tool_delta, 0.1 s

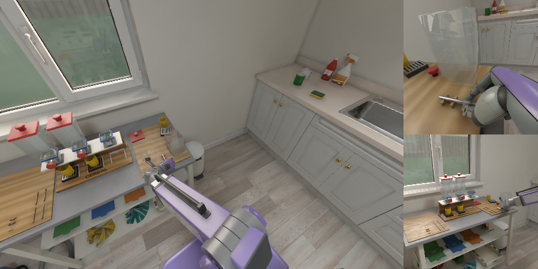R -227 848 603, -35 71 61, 87 0 49, 0, tips 15 38 122, 16 61 122, 7 32 70, -8 29 64, -17 31 56. Base. Camera 874, 0 71 71, 100 0 0

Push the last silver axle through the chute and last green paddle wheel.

R500501501500500500501t502513495i502488497m500500500r500500499l501500501 B500500500
